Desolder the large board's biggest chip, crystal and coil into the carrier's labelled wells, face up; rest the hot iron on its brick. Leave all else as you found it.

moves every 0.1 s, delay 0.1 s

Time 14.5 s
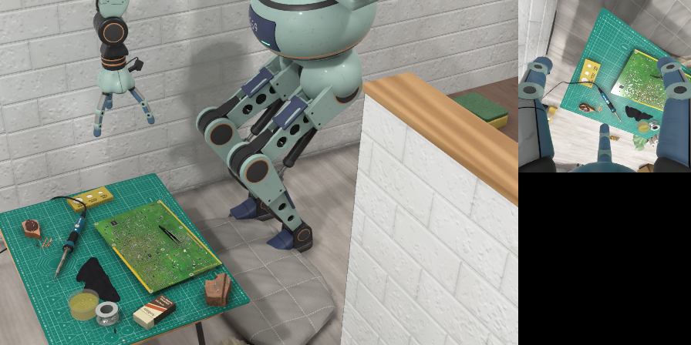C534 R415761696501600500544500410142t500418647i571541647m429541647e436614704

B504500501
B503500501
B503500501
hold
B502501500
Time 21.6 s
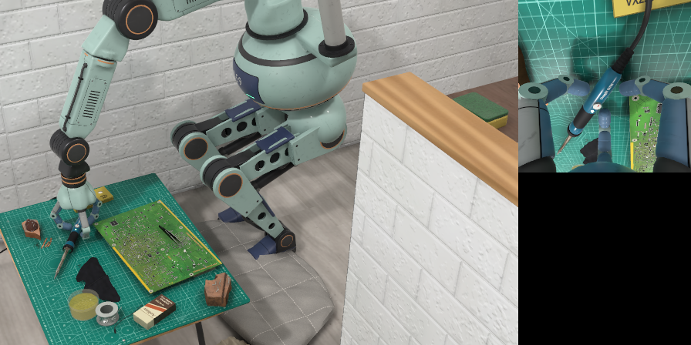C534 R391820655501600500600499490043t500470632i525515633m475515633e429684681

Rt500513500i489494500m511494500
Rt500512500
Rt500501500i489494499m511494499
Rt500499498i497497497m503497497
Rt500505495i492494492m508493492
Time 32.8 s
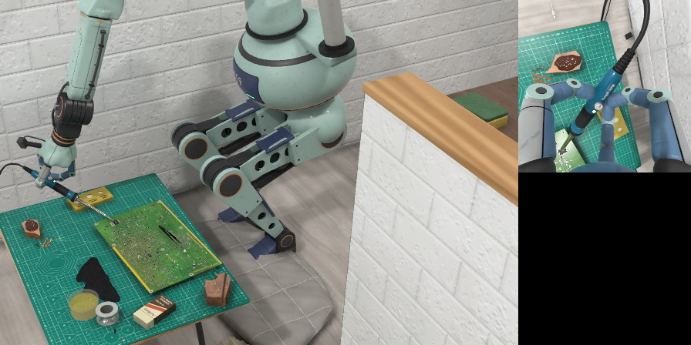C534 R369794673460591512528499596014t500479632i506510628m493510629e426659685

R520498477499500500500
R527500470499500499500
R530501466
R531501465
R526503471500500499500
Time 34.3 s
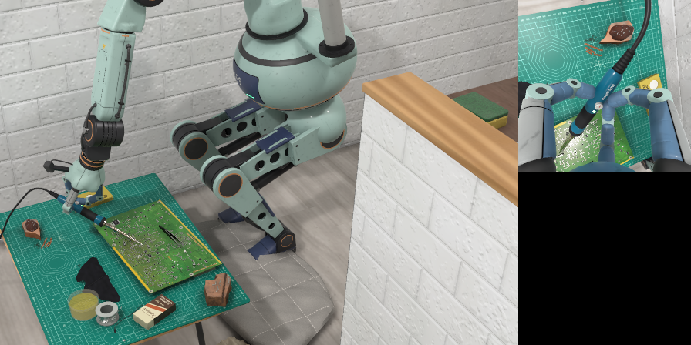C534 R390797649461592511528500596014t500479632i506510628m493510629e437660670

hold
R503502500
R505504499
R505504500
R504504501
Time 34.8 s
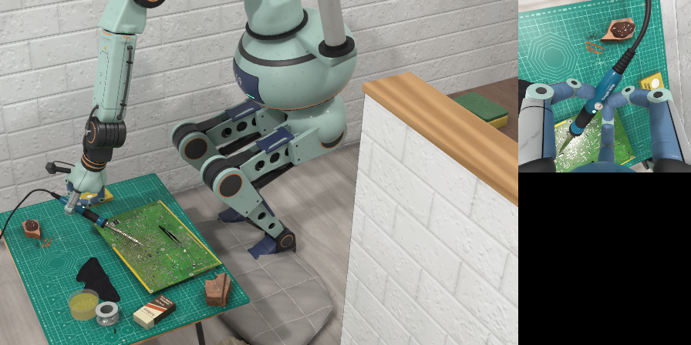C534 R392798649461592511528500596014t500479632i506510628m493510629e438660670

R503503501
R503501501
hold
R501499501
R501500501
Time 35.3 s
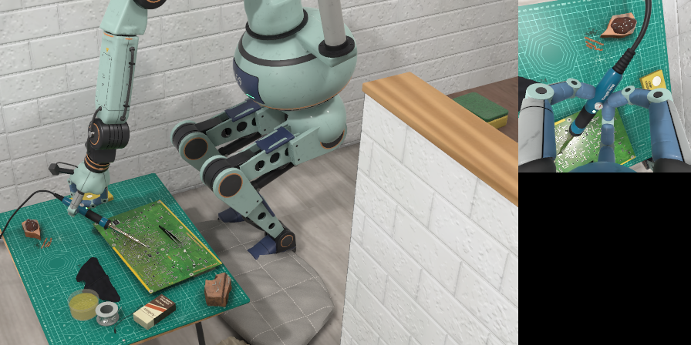C534 R393799649461592511527500596014t500479632i506510628m493510629e438661670

hold
hold
hold
hold
hold
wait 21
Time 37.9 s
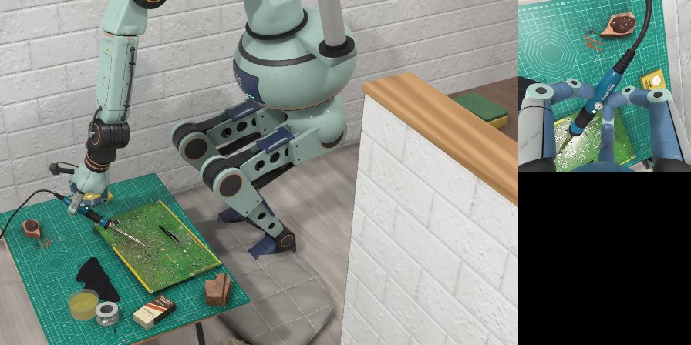C534 R393799650461592511528500596014t500479632i506510628m493510629e438661670

hold
hold
hold
R501499501
R502499501
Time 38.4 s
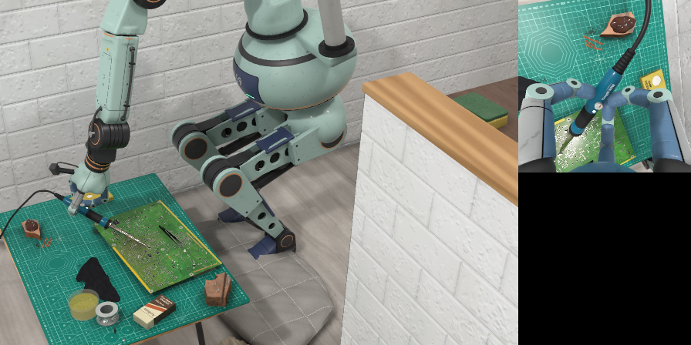C534 R393799650461592511528500596014t500479632i506510628m493510629e438661670

R502500501
R502500501
R502500501
R502500501
hold
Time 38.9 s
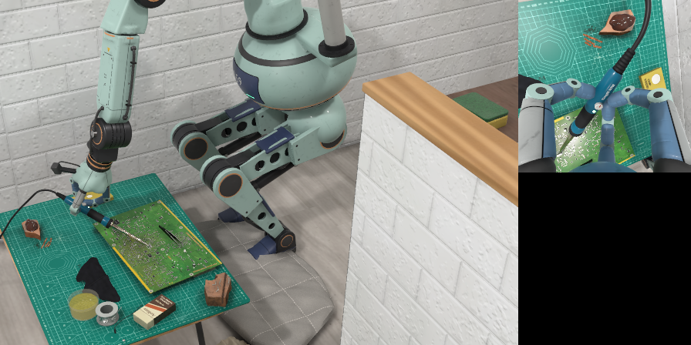C534 R394799650461592511528500596014t500479632i506510628m493510629e438660670

hold
hold
R500495498
R501491495
R503492488
R505496483
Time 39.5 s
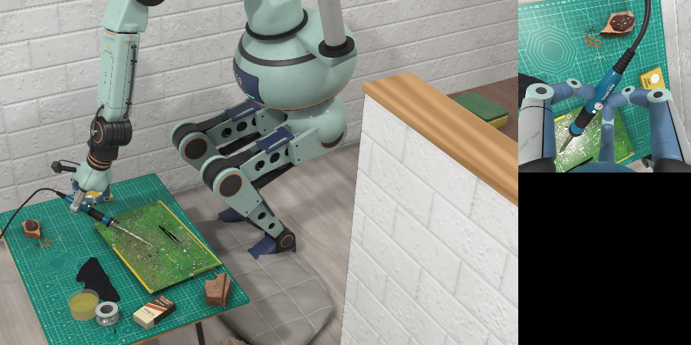C534 R395797650461592511527500596014t500479632i506510628m493510629e438659669

R505499485501500501500
R503500490
R501501494
R501502497
hold
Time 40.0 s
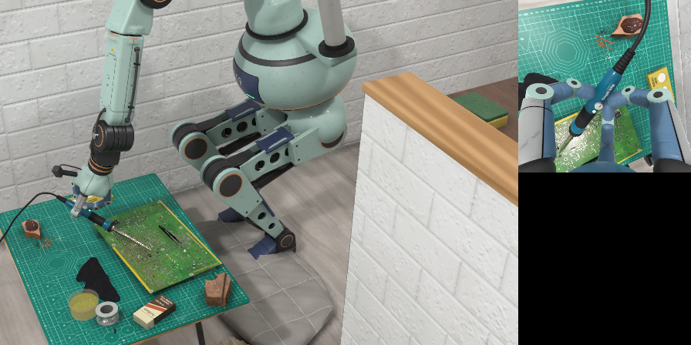C534 R396796643461591511528500596014t500479632i506510628m493510629e441660666

hold
hold
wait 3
R503502499
R505503499
R505504500
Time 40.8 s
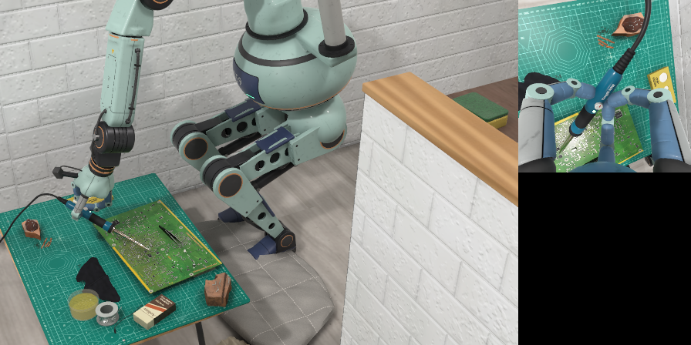C534 R397797643461591511528500596014t500479632i506510628m493510629e441660666

R504503500
R504502501
hold
R502500501
R502500501
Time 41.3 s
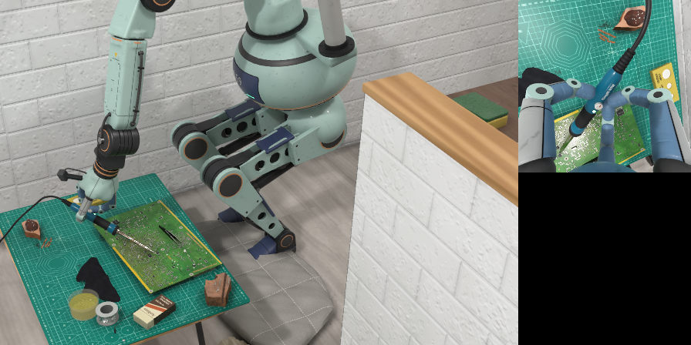C534 R399798643461591511528500596014t500479632i506510628m493510629e442661665

hold
hold
hold
hold
hold
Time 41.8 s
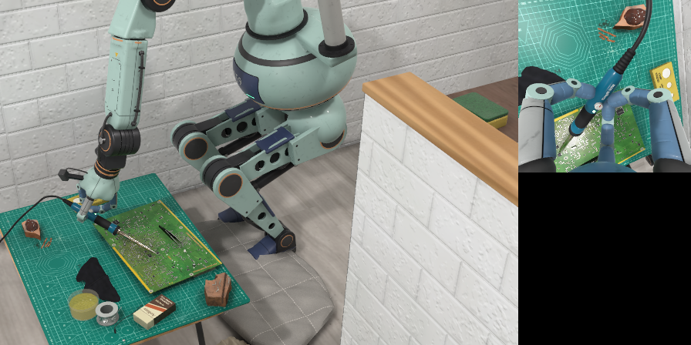C534 R399798643461591511528500596014t500479632i506510628m493510629e442661665

hold
hold
hold
hold
hold
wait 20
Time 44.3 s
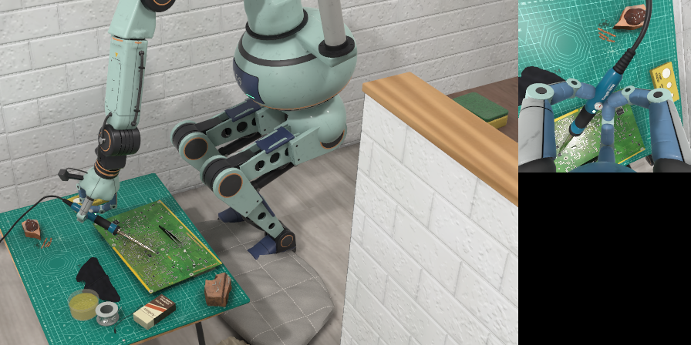C534 R399798643461591511528500596014t500479632i506510628m493510629e442661665

hold
hold
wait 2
R501499501
hold
hold
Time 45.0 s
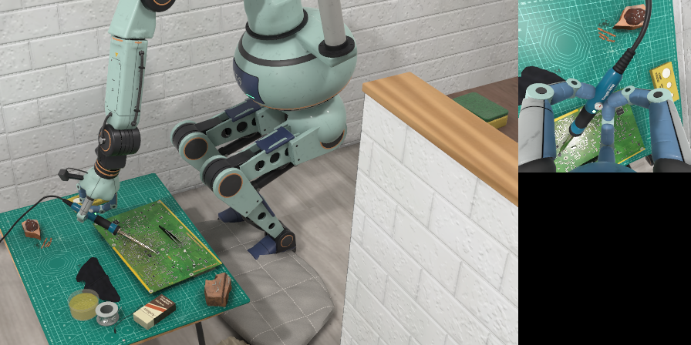C534 R400798644461591511528500596014t500479632i506510628m493510629e442661665

hold
R501500500
R502500501
R502500501
R502500501
hold
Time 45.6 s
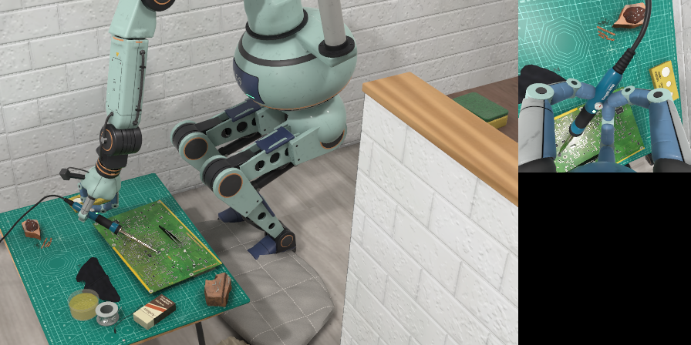C534 R400798644461591511527500596014t500479632i506510628m493510629e442660665

hold
hold
R500492501
R500485501500501500500
R504486499499503498500
R511492498499506497500
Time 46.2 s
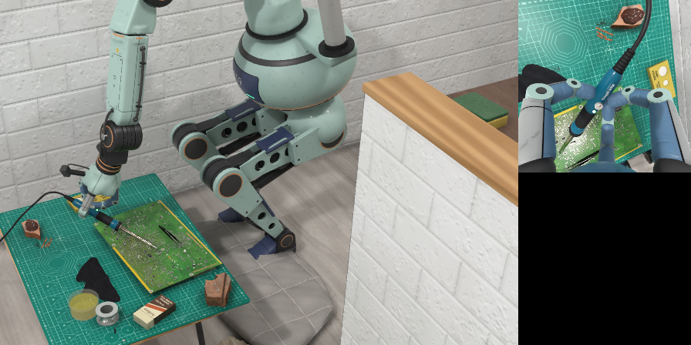C534 R400795644461591511528500596014t500479632i506510628m493510629e442657666

R519498497498510495500
R526502496498513494500
R531503495497514493500
R533504495496514492500
R535506491496513492500
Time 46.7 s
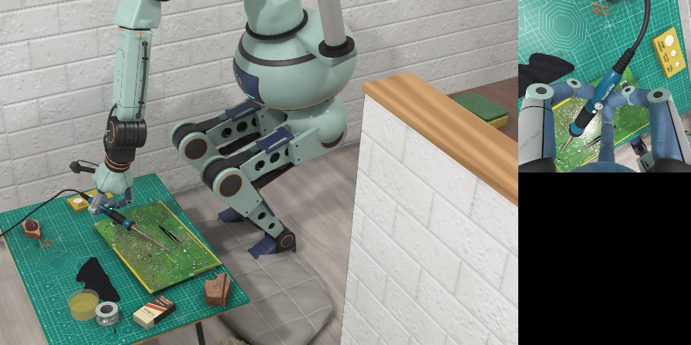C534 R412794643471595514546500589014t500479632i506510629m493510629e445654664

R535508487495511492500
R534511480494508491500
R532513475494504491500
R531515471494502491500
R530516470493500491500
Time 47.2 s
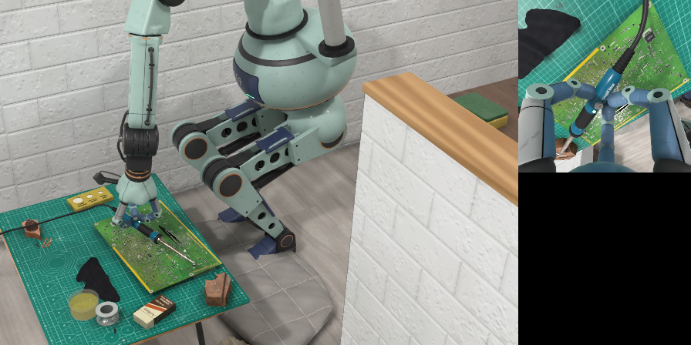C534 R431799634489599509561500579014t500479632i506510629m493510629e450657659

R530516470493500491500
R528515472494500492500
R519516480495501494500
R510517488495501495500
R502513496
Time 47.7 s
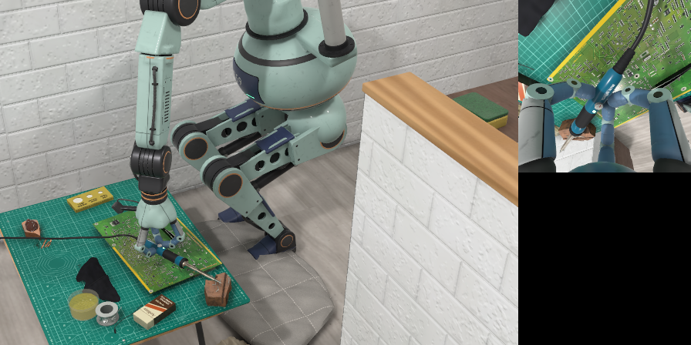C534 R445808619503600499562499579014t500479632i506510629m493510629e455666655

R497507501
R497503503499500499500
R498502502
hold
hold
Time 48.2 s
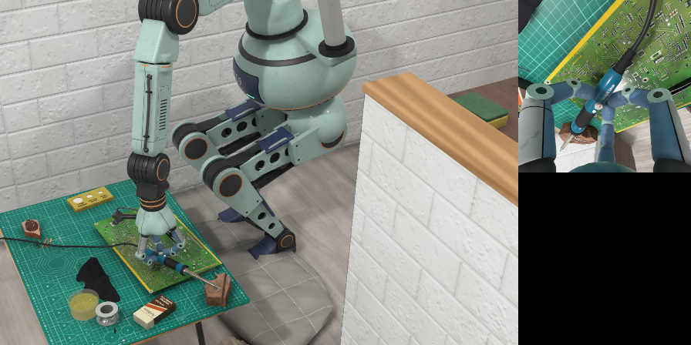C534 R445812618506600496562500578014t500479632i506510629m493510629e453670655

hold
hold
hold
hold
R499505501
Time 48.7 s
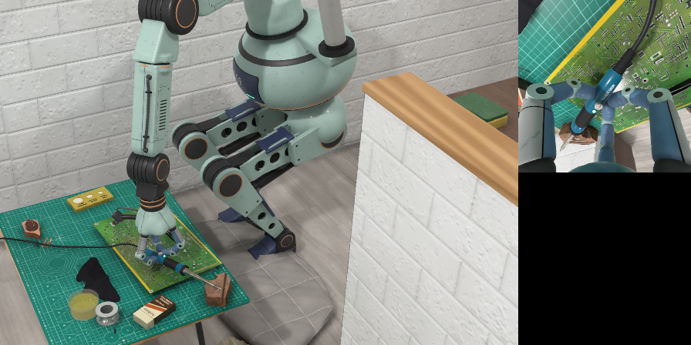C534 R445812618506600495562500578014t500479632i506510629m493510629e453670655

R499510501500499501500
R500511501
R501507500
R500505500
R500503499t500514492
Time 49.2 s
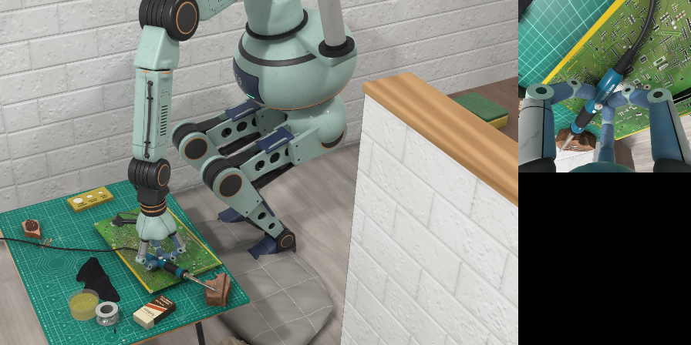C534 R445816619505600496561500579014t500479632i506510629m493510629e453674655

Rt500510495i497493495m503493495
R500501500t500502499i507499501m493498501
Rt500496502i515503504m485503504
Rt500495502i517504505m484503504
Rt500495502i515504504m485504504
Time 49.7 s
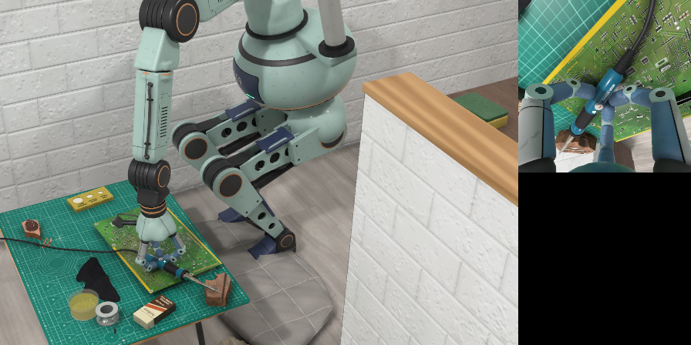C534 R445817619505600495561500579019t500478632i511510629m489510630e453675655

Rt500497499i507502501m493502501
Rt500500499i501500500m498501500
Rm501500500
hold
hold
R500492500
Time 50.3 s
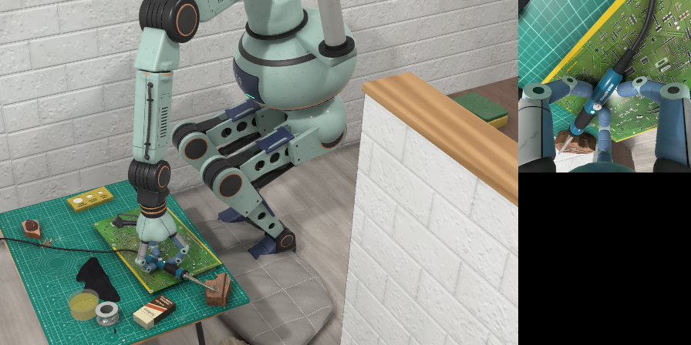C534 R445817619505600496561500579037t500474633i523513633m477513633e453675655

R500484500
R500480500
R499481501501501500500t500505500i496498500m505497500
R497488504501503500500
R493495509501505500500i496498500m505497500
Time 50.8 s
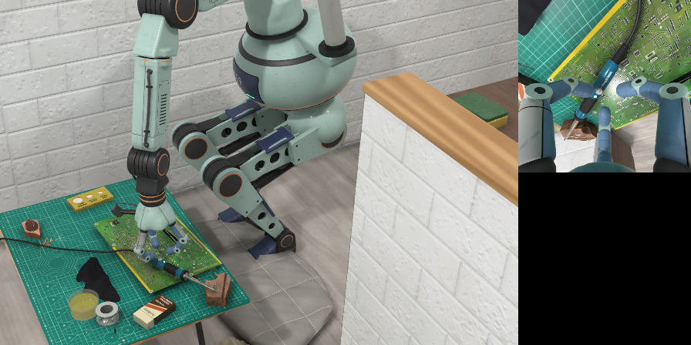C534 R444809619505600496562500578032t500476633i521512633m479512633e453667655

R487499517501510500500t500503500i496498500m503498500
R481500524501515501500t500500499i498499499m503498498
R476501531501518501500t500504497i493496496m507496495
R474500535501520501500t500500499i498499499m503499499
R472500537502522501500t500503499i495497498m505497498
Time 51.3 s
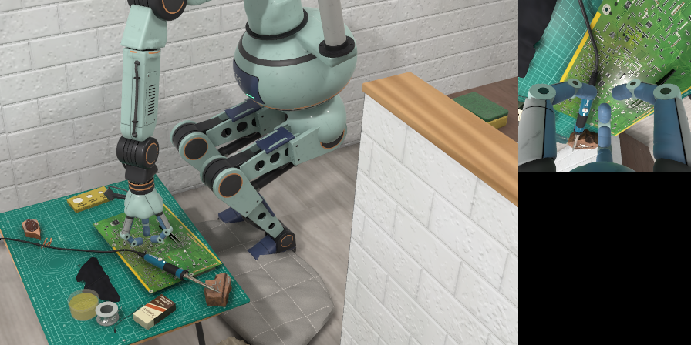C534 R435808631503600496580500560019t500481631i515509631m486508630e447664660

R472500537502522501500t500499501i501500501m499501501
R472500537502522501500t500500501i502501502m497502502
R471500536502522501500
R474500532502519500500t500500501
R478501528501516500500
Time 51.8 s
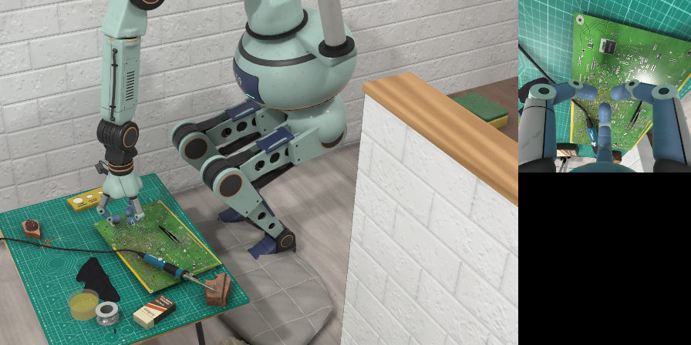C534 R420808651500600499597500523021t500481632i516509632m485509632e436662671

R483504522501512500500
R488506515501508500500
R493507509
R496506505
R498504503
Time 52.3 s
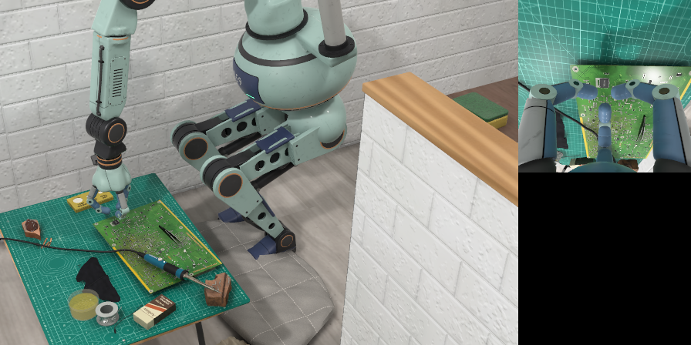C534 R413811660501600500600499507021t500481632i516509632m484510632e431664678

R499503501
hold
hold
R500500500
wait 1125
R500506499
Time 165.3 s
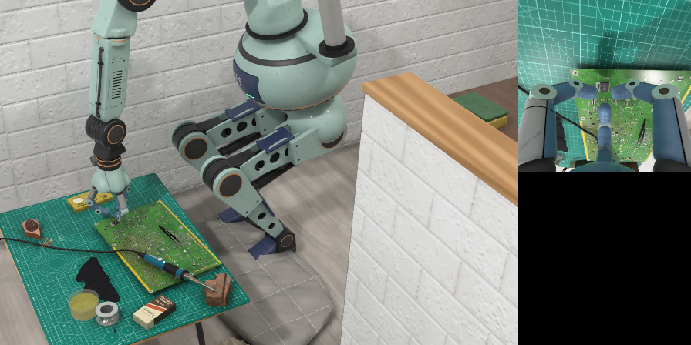C534 R413812661500600500600500507021t500481632i516509632m484510632e430665678

R501512499500501501500
R501513499
R501511500
R500508500
R500506500
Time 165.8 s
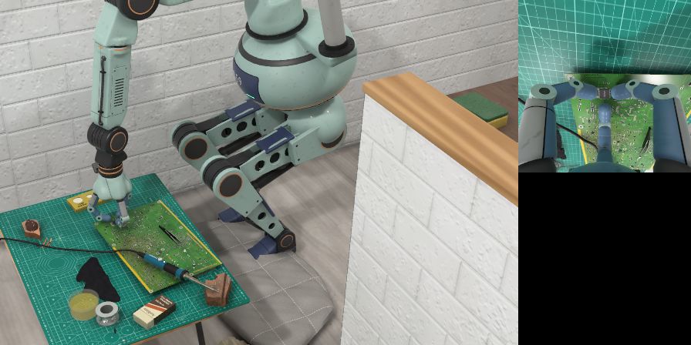C534 R413817661500600500600500507021t500481632i516509632m484510632e430670677

R500504500
hold
hold
Rt500505500i496498500m504497500
hold
Rt500505500i496498500m504497500
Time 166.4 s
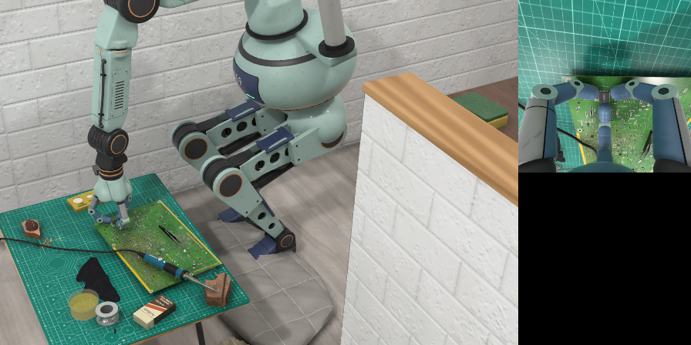C534 R413818661500600500600500507017t500483633i514508632m486508633e430672677

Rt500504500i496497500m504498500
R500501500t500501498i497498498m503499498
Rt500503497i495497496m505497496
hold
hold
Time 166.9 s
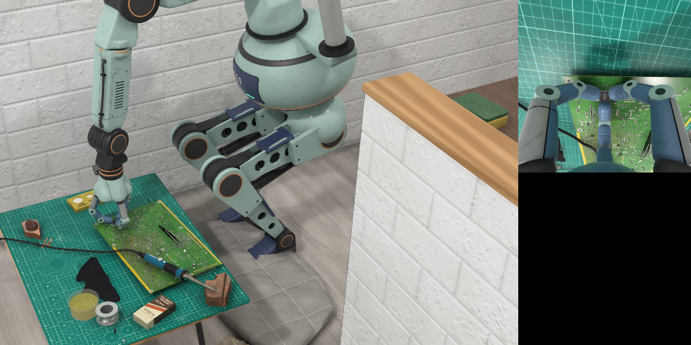C534 R413818661500600500600500507015t500485633i513508633m487508633e430672677

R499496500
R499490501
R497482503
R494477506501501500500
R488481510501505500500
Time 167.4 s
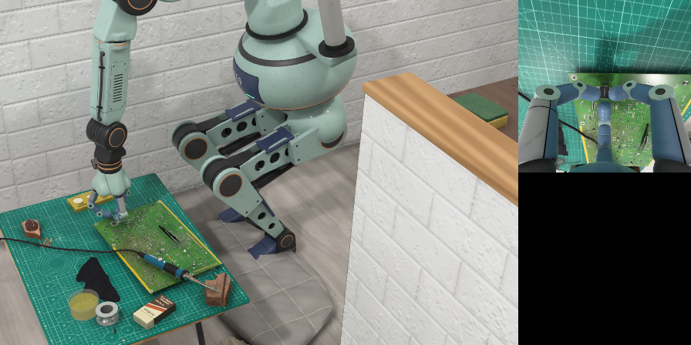C534 R412813662499600500600501506010t500487631i511506631m489506631e430668678

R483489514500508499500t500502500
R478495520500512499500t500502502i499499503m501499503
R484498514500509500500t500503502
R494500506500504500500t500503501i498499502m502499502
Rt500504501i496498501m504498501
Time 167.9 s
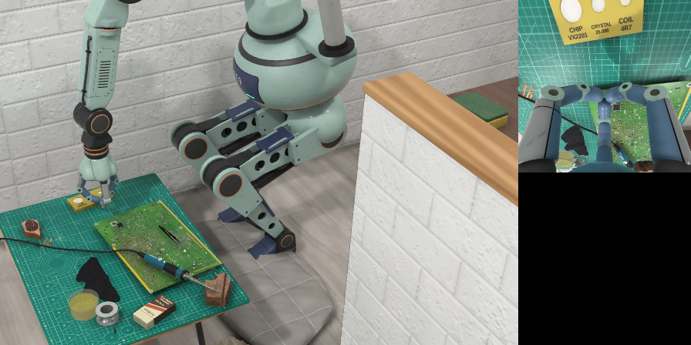C534 R404808669500600500600500492003t500490632i508505632m492504632e427663684

R500500500t500505500i496498500m504498500
R501500499500502500500t500491501i508504500m492505500
R503500497500506500500t500488500i510506499m490506499
R506501495500513500500t500490499i509505499m491505499
R509501492500521500500
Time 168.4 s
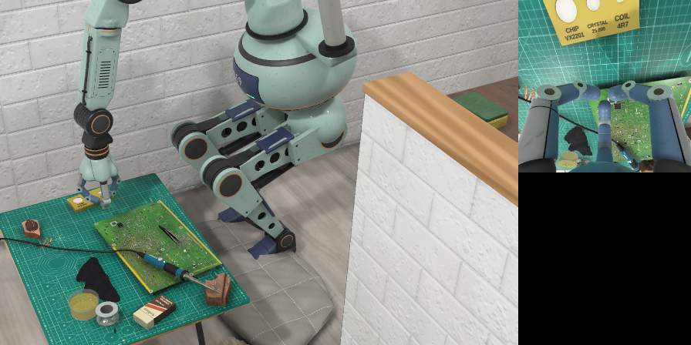C534 R404808668500600500599500485016t500483634i514508633m486508633e427663684

R512501489500528500500t500499499
R514501487500532500500
R514501487500533500500
R514501487500533500500
R513502488499531500500
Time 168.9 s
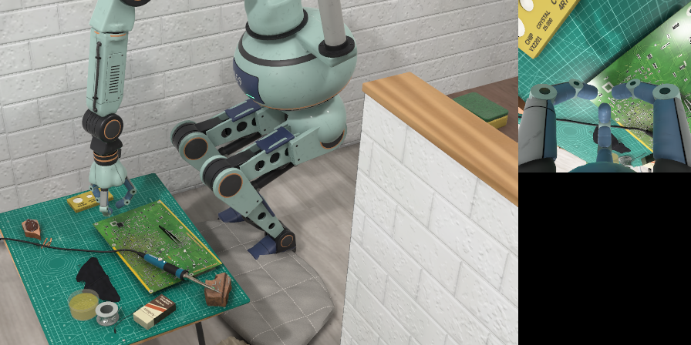C534 R411809662500600500576500435022t500481632i517509633m483509633e430663679

R511502490499524500500
R508503493500517500500
R506505495500509500500
R504506496
R503505498500501500500
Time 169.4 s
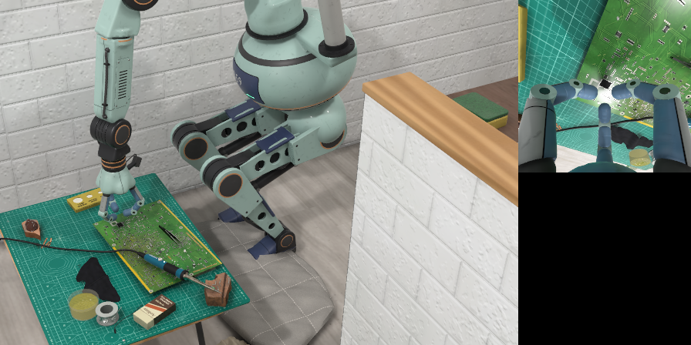C534 R416811658500600500550500414022t500481632i517509633m483510633e432664676

hold
hold
R499507499500499500500
R499513499
R499513500500499500500
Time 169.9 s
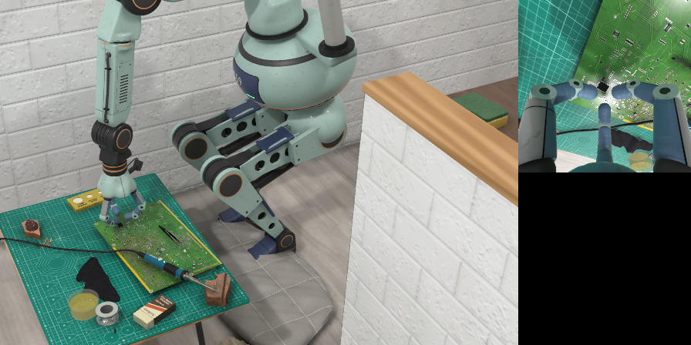C534 R416814657500600500551500414022t500481632i517509633m483510633e433666675

R500511501
R500508500
R500506500
R500503500
R500502500
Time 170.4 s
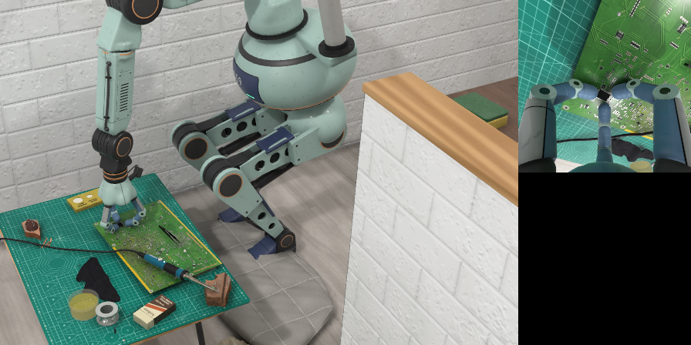C534 R416818657500600500551500414022t500481632i517509632m483509633e432672675

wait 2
Rt500505500i496498500m504498500
hold
Rt500505500m504498500
Rt500504500i496498500m504498500
Rt500500499i498499499m502499499
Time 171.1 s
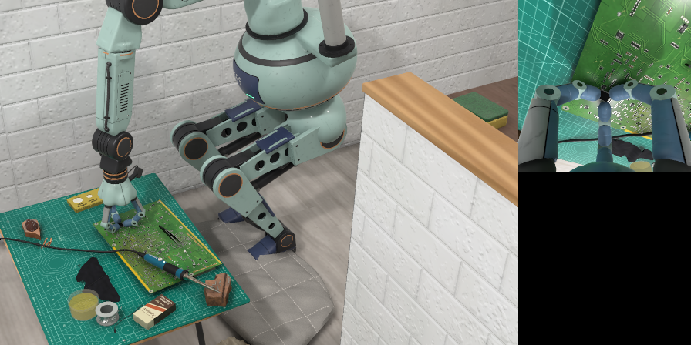C534 R416819657500600500551500414015t500485632i514508632m486508633e432672675

Rt500502498i496497497m504497497
hold
hold
R499498500
R499496500500501500500
R498496500500506500500
